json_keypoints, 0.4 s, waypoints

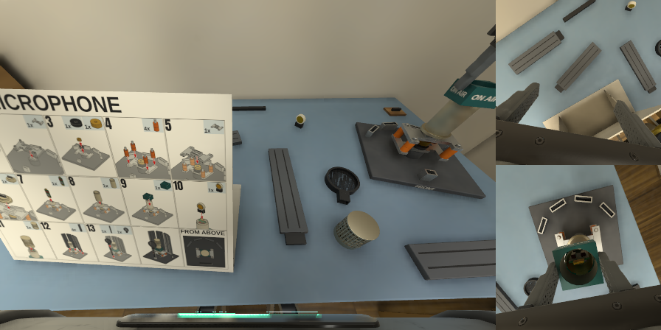R 455 -472 214, 9 -3 -100, -24 -97 1, 57. L 464 197 361, 18 -18 -97, -71 -70 0, 110. Base. Head 0 50. Camera 117 0 363, 64 0 -77, 0 -100 0
{"right": {"points": [444.3, -468.6, 333.5, 464.3, -434.7, 213.7, 445.7, -509.4, 214.2]}, "left": {"points": [441.9, 218.5, 476.7, 417.9, 151.0, 360.5, 510.2, 242.5, 361.0]}, "base": [0.0, 0.0, 0.000], "head": [0.001, 0.872]}

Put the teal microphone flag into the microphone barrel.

{"right": {"points": [433.4, -465.9, 326.5, 461.5, -436.1, 207.9, 443.9, -507.0, 208.5]}, "left": {"points": [441.8, 217.9, 476.9, 417.8, 150.4, 360.7, 510.2, 241.9, 361.2]}}
